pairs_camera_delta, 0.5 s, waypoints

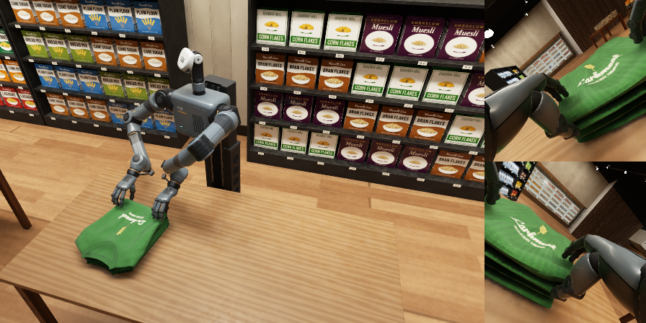R -599 206 1676, -17 96 24, -36 16 -92, 66, tips 17 5 124, 27 86 125, 6 89 125, -16 88 122. L -401 256 1608, -16 96 23, 36 -16 92, 65, tips 17 -5 124, 27 -85 125, 6 -86 125, -16 -84 122. Base. Camera 1253, 0 -80 -60

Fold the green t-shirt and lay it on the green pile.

R: position x=+2 y=-6 z=+2 rotation rx=+1.3 ry=+0.3 rz=-0.5 grip=+4 thumb thumb_x=-1 thumb_y=-3 thumb_z=+0 index index_x=+1 index_y=+5 index_z=-1 middle middle_x=+0 middle_y=+1 middle_z=-1 ring ring_x=+0 ring_y=+2 ring_z=+0 | L: position x=+2 y=-6 z=+1 rotation rx=+1.7 ry=+0.4 rz=-0.6 grip=+6 thumb thumb_x=+0 thumb_y=+1 thumb_z=+0 index index_x=+1 index_y=-5 index_z=-1 middle middle_x=+0 middle_y=-5 middle_z=-1 ring ring_x=-1 ring_y=-6 ring_z=-1 | base forward=+0 left=+0 turn_left=+0.0
